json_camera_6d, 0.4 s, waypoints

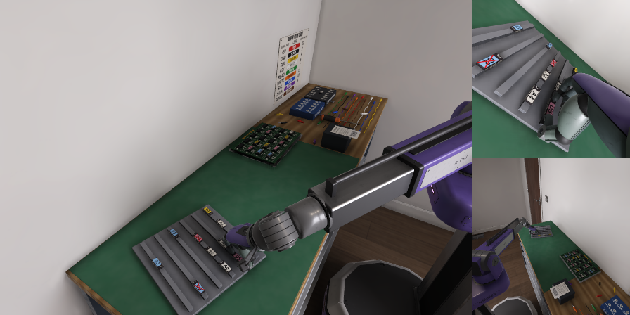R 5 273 745, 2 81 58, -67 -42 61, 12, tips 17 25 104, 18 69 105, 6 35 84, -9 31 76, -18 31 68. Base. Camera 654, 2 -83 -55
{"arm": {"position": [0.005, 0.273, 0.745], "rotation": [-0.744, 0.399, -0.536, -0.668, -0.423, 0.613], "gripper": 0.012, "thumb": [0.017, 0.025, 0.104], "index": [0.018, 0.069, 0.105], "middle": [0.006, 0.035, 0.084], "ring": [-0.009, 0.031, 0.076], "little": [-0.018, 0.031, 0.068]}, "base": [0.000, 0.000, 0.000]}

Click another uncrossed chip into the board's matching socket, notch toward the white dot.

{"arm": {"position": [0.006, 0.266, 0.740], "rotation": [-0.744, 0.400, -0.536, -0.668, -0.422, 0.613], "gripper": 0.000, "thumb": [0.018, 0.036, 0.100], "index": [0.020, 0.058, 0.101], "middle": [0.006, 0.033, 0.078], "ring": [-0.008, 0.029, 0.071], "little": [-0.016, 0.030, 0.062]}, "base": [0.000, 0.000, 0.000]}
